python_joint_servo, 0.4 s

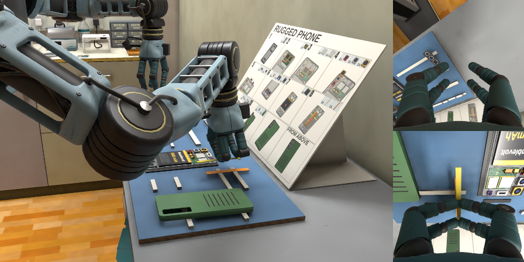R joints 52 23 -59 92 -132 97 144, 508 -82 40, 14 1 -99, 0 100 1, 0, tips 19 -7 109, 19 7 109, -19 6 108, -19 -7 108. L joints 60 73 -62 121 -98 93 106, 402 295 116, 0 0 -100, 50 87 0, 34, tips 19 25 131, 19 -25 131, -19 -25 131, -19 25 131. Torso joints 757. Base. Camera 264 -749 384, 23 90 -36, 97 -24 2
right.servo_j([0.899, 0.395, -1.038, 1.598, -2.304, 1.691, 2.516])
right.gripper.move(0.000)
right.move_thumb(0.019, -0.007, 0.109)
right.move_index(0.019, 0.007, 0.109)
right.move_middle(-0.019, 0.006, 0.108)
right.move_ring(-0.019, -0.007, 0.108)
left.servo_j([1.045, 1.277, -1.088, 2.112, -1.712, 1.624, 1.848])
left.gripper.move(0.034)
left.move_thumb(0.019, 0.025, 0.131)
left.move_index(0.019, -0.025, 0.131)
left.move_middle(-0.019, -0.025, 0.131)
left.move_ring(-0.019, 0.025, 0.131)
torso.move(0.757)
base.move(0.000, 0.000, 0.000)

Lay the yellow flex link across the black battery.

right.servo_j([0.843, 0.267, -1.129, 1.735, -2.385, 1.781, 2.757])
right.move_thumb(0.019, -0.004, 0.107)
right.move_index(0.019, 0.004, 0.106)
right.move_middle(-0.019, 0.004, 0.106)
right.move_ring(-0.019, -0.005, 0.106)
left.move_thumb(0.019, 0.025, 0.132)
